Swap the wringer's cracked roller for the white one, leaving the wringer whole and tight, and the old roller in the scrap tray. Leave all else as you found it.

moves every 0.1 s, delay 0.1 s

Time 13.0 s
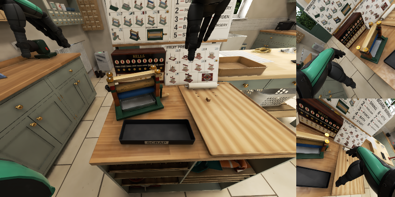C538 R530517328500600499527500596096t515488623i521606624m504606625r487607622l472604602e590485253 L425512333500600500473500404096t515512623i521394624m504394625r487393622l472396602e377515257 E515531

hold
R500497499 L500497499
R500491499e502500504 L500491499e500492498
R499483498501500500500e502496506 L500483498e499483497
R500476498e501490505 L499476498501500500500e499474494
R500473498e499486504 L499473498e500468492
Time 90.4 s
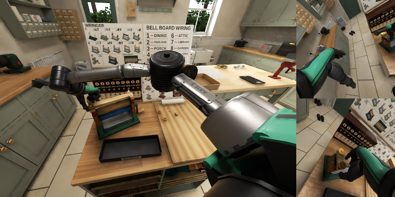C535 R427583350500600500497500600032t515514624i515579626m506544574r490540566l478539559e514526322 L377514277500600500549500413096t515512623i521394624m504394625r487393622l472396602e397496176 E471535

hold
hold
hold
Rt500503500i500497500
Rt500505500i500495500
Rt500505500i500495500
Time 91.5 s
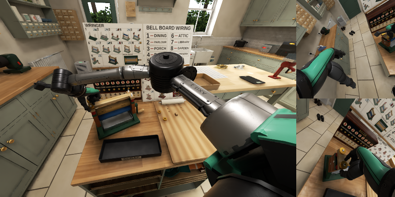C535 R427584350500600500496500600021t515522624i515572626m506544574r490540566l478539559e514526322 L377514277500600500549500413096t515512623i521394624m504394625r487393622l472396602e397496176 E471535

Rt500504500i500492500
Rt500504500i501491499
R500501499t500499500i501490499
Rt500499500i501492499
Rt501510498i502488497m500500499r500500499
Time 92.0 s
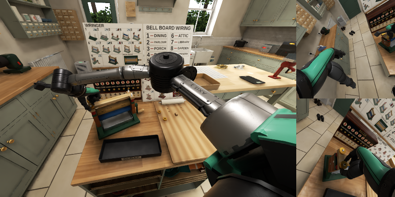C535 R427584350500600500497500600015t515524625i515565626m506544574r490540566l478539559e514526322 L377514277500600500549500413096t515512623i521394624m504394625r487393622l472396602e397496176 E471535

Rt502522494i504478492m500500497r500500497l501500497
Rt503530490i505471487
Rm500500497r500500497
Rt503529490i504471488m500500497r500500497l501500498
R499500499500499500500m500500497l501500498
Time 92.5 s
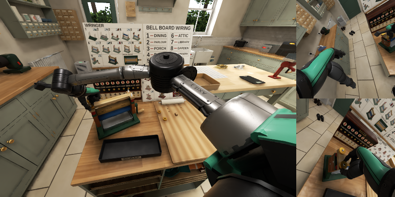C535 R427584350500600500497500600012t515527624i517563626m506544571r490540562l479539557e514526322 L377514277500600500549500413096t515512623i521394624m504394625r487393622l472396602e397496176 E471535

Rm500500497r500500497l500500498
R500501499500498500500
R500500499500489500500m500500497r500501497l500500498
R500500499500478500500
R500500499500472500500m500500497l500501498
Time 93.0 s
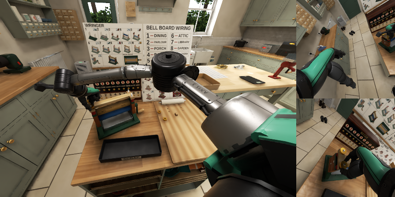C535 R427584350500600501486499599012t516527624i515564626m506544566r490540558l479540554e515526323 L377514277500600500549500413096t515512623i521394624m504394625r487393622l472396602e397496176 E471535

R500500499500471500500
R500500499500471500500m500501498r499501499
R500500499500471500500
R500500499499471500500m500501499r500501499l500501499
R500500499499471500500
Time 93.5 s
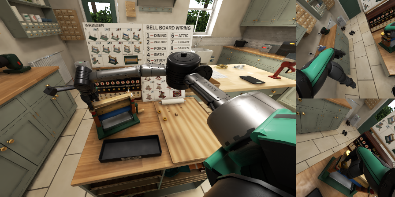C535 R427584351500600501434500575012t516528624i515564626m506545563r490541557l478541552e529527328 L377514277500600500549500413096t515512623i521394624m504394625r487393622l472396602e397496176 E471535

R501500499500471500500
R501500498500473500500t501527490i505470487r499502499
R501500498500483500500
hold
R501500498499499500500
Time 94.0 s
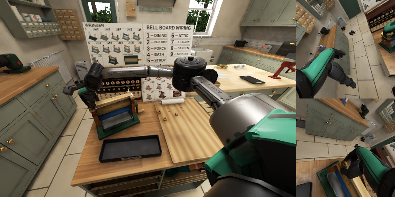C535 R427584350500600501412499547012t515528624i516565626m506545563r490543556l478542551e533529329 L377514277500600500549500413096t515512623i521394624m504394625r487393622l472396602e397495176 E471535

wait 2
R501499499500500500500
hold
Rt504526490
hold
Rt504523492i503474489
Rt502510498i501489497
R501500498499501499500t499500500i500501500
Rt500499500
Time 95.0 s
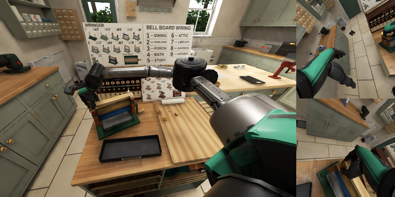C535 R427584350500600501411499546013t515528624i517565626m506545563r489543556l478542551e534530330 L377514277500600500549500413096t515512623i521394624m504394625r487393622l472396602e397495176 E471535

R501500499t500498500i500501500
Rt500497500i500501500
Rt500495500i500503499m500500501
Rt500491500i499509499m500499505r500499502l501499504
Rt501488500i499514498m500498507r500498506l500499503
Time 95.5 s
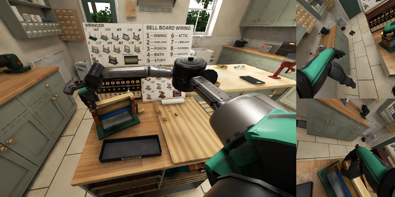C535 R427584350500600500411500546017t514525624i516569626m506545563r489543556l478542551e533530330 L377514277500600500549500413096t515512623i521394624m504394625r487393622l472396602e397496176 E471535

Rt501492500i499509499m500498508r500498504l501498506
Rm500500506r500498506
Ri499499500r500499505l500500503
Rl500500502
Rm500500501l500500502
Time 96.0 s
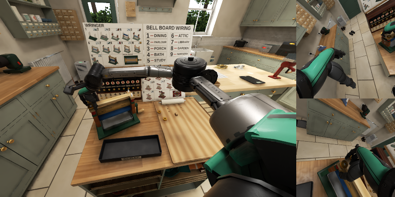C535 R427584350500600500411500547033t515514624i515580625m506544573r490540563l478539558e533530330 L377514277500600500549500413096t515512623i521394624m504394625r487393622l472396602e397496176 E471535

Rr500500501
R500498500
R501498499
R507498496
R514499493
R513499487
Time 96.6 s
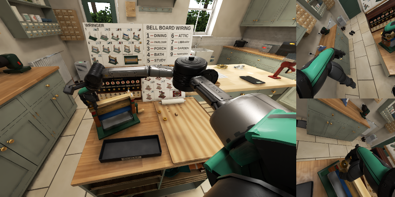C535 R428584350500600500412500547032t515514624i515579625m506544574r490540566l478539559e535529330 L377514277500600500549500413096t515512623i521394624m504394625r487393622l472396602e397496176 E471535

R507500482
R508500482i501493500
R513500486i502488501
R519500496i501486501
R522500506i500486500
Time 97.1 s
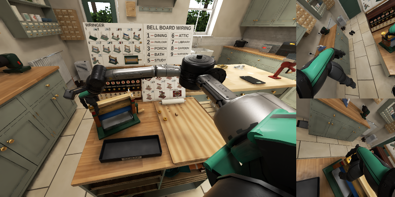C535 R434584342500600500411500546035t515514624i516585626m506544574r490540566l478539559e543528331 L378514277500600500549500413096t515512623i521394624m504394625r487393622l472396602e397496176 E471535

R517500518i499491499
R507500524i499499499
R495500520i499504500
R486500512i499506500
R483499500
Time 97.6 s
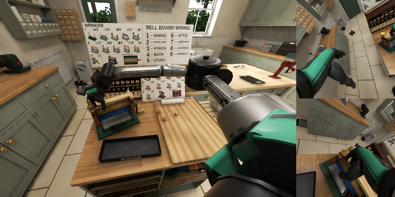C535 R437584350500600500411500547031t515514624i515576625m506544574r490540566l478539559e542529331 L377514277500600500549500413096t515512623i521394624m504394625r487393622l472396602e396495176 E471535

R484499490
R488499481
R493500476
R502500478i504492501
R512499484i504487501
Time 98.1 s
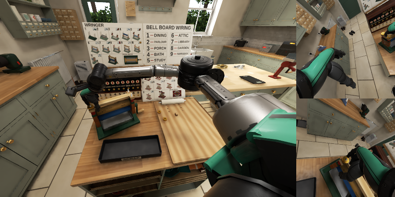C535 R432584346500600500412500547037t515515624i513590624m506544574r490540566l478539559e538529330 L378514277500600500549500413096t515512623i521394624m504394625r487393622l472396602e397495175 E471535

R520499495i502485501
R522500506i500486500
R517500517i499491499
R507500523i499499499
R495500520i499505500
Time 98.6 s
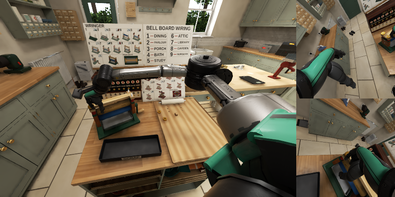C535 R438583345500600501411500546029t515514624i517574625m506544574r490540566l478539559e545529331 L377514277500600500549500413096t515512623i521394624m504394625r487393622l472396602e396496176 E471535

R486500511i499506500
R483499499
R484499489i499503500
R488499482i500504500
R492500477i502500501
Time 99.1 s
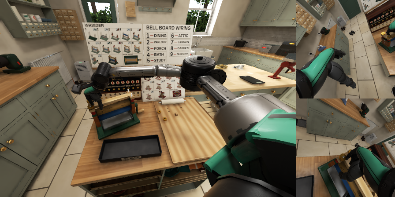C535 R433583349501600500412500547034t515515624i513583625m506544574r490540566l478539559e539529330 L377514277500600500549500413096t515512623i521394624m504394625r487393622l472396602e397495176 E471535

R501500477i503494501e503495500
R511499482i504488501
R519499493i503485500
R523500506i501484500
R517500518i500489499
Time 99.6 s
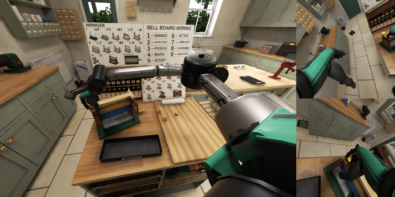C535 R436583342500600501411500546032t515514624i518579626m506544574r490540566l478539559e544528332 L378514277500600500549500413096t515512623i521394624m504394625r487393622l472396602e397495177 E471535

R507500524i498497500
R495500519i498504500
R487500511i498506500
R483499499i499505500
R484499490
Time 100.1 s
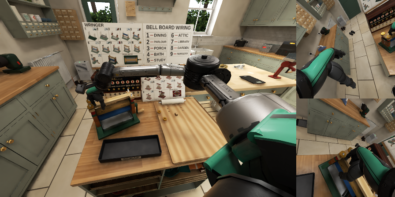C535 R437583350501600500411501547030t515515624i515576625m506544574r490540566l478539559e543529331 L378514277500600500549500413096t515512623i521394624m504394625r487393622l472396602e397495176 E471535

R489499488i501502500
hold
Ri503495500
Ri504493500
Ri504492500
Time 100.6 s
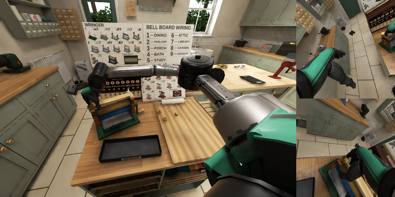C535 R432583348500600500412500547035t515514624i513586625m506544574r490540566l478539559e539528330 L378514277500600500549500413096t515512623i521394624m504394625r487393622l472396602e397495176 E471535

Ri503490500
R501500496i502488500
Ri502487500
Ri502486500
Ri502485500
R501500490i502484499
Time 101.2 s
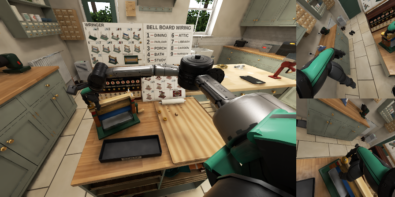C535 R432583348500600500412500547035t515514624i515585625m506544574r490540566l478539559e539528330 L378514277500600500549500413096t515512623i521394624m504394625r487393622l472396602e397495176 E471535

R500500482i502484499
R505500480i502482499
R514500484i501481498
R521500495i500485498
R522500506i499497499
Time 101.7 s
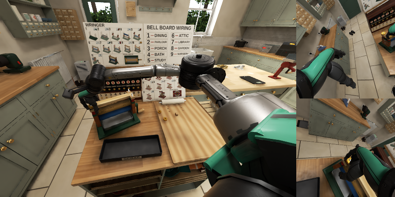C535 R433583342500600500411500546028t515514624i517571625m506544574r490540566l478539559e541528331 L378514277500600500549500413096t515512623i521394624m504394625r487393622l472396602e397495176 E471535

R515500515i498509501
R505500521i498512501
R495500519
R488500512
R484499501i500502500
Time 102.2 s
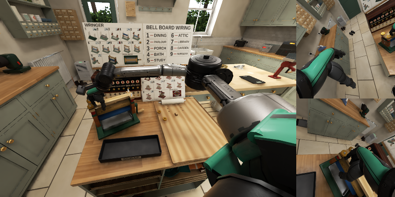C535 R438583350500600500412500547031t515514624i515578625m506544574r490540566l478539559e543529331 L378514277500600500549500413096t515512623i521394624m504394625r487393622l472396602e397495176 E471535

R484499491
R487499483i501503501
R491499476
R500499476i503494501
R510499481i504488501e511496501
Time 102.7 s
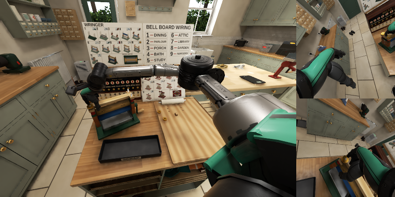C535 R432583345500600500412500547038t515514624i513590625m506544574r490540566l478539559e539528330 L378514277500600500549500413096t515512623i521394624m504394625r487393622l472396602e397495175 E471535

R519499493i502486500e517495501
R523500505i501486499
R517498517i500491499
R508502523i499498500
R495501520i498503500
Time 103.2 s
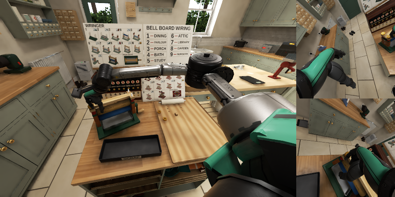C535 R439583346500600500411500546029t515514624i517574625m506544574r490540566l478539559e545528331 L377514277500600500549500413096t515512623i521394624m504394625r487393622l472396602e396496176 E471535

R487500512i498505500
R483499500i499505500
R485498491
R488499483i501504500
R491499476
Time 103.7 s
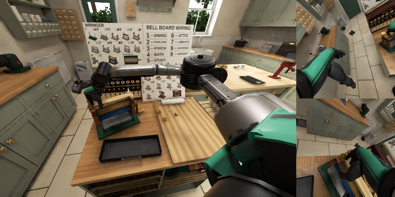C535 R433583349501600500412500547034t515515624i513583625m506544574r490540566l478539559e539528330 L377514277500600500549500413096t515512623i521394624m504394625r487393622l472396602e397495176 E471535

R500499476i503494501
R510499481i504488501
R519499493i502486501
R523500505i501486500
R518500517i499491499
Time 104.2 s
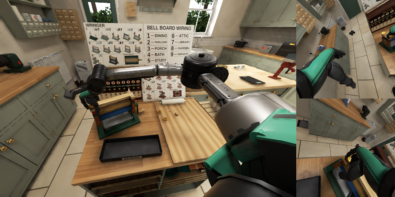C535 R435583342500600501411500546033t515514624i517581626m506544574r490540566l478539559e542527331 L378514277500600500549500413096t515512623i521394624m504394625r487393622l472396602e397495177 E471535

R508500523i499498499
R495500520i498503500
R487500512i499506500
R484500500
R485499491i500503500
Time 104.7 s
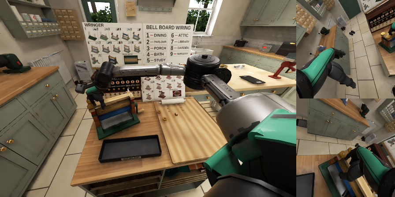C535 R436583351501600500412501547031t515515624i515576625m506544574r490540566l478539559e541528331 L378514277500600500549500413096t515512623i521394624m504394625r487393622l472396602e397495176 E471535

R488499483
R492500477
R502500479i503492501
R512500484i502488501
R520500496i500489500
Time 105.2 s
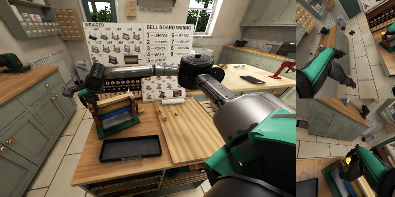C535 R432583343500600500411500546036t515514624i516587625m506544574r490540566l478539559e539528330 L378514277500600500549500413096t515512623i521394624m504394625r487393622l472396602e397495176 E471535

R522500507i499492499
R515500516
R505500521i499501500
R495500518i500504500
R488500512
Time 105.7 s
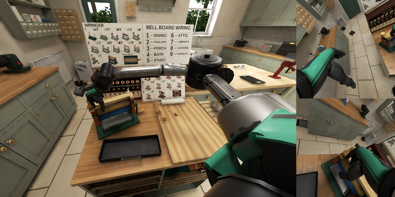C535 R439583349500600500412500547030t515514624i515575625m506544574r490540566l478539559e544528331 L378514277500600500549500413096t515512623i521394624m504394625r487393622l472396602e396495176 E471535

R485500501i500503500e483498499
R484500492e485496498
R482500492
R478500498
R484502503
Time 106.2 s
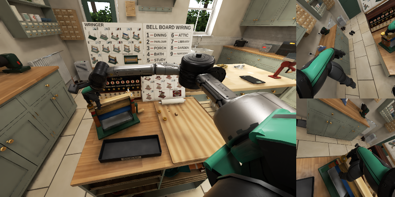C535 R430583349501600500412500547033t515515624i514581625m506544574r490540566l478539559e535528329 L378514277500600500549500413096t515512623i521394624m504394625r487393622l472396602e397495176 E471535

R492500502
hold
hold
hold
hold
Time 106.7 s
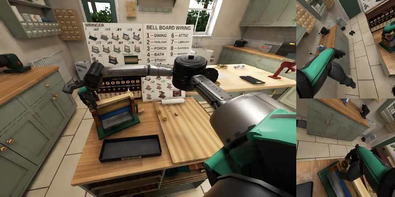C535 R427583350500600500411500547032t515515624i515579625m506544574r490540566l478539559e533528330 L378514277500600500549500413096t515512623i521394624m504394625r487393622l472396602e397495176 E471535

Rt500504500i500496500
Rt500505500i500495500
Rt500505500i500495500
Rt500504500i500495500
Rt500504500i500496500
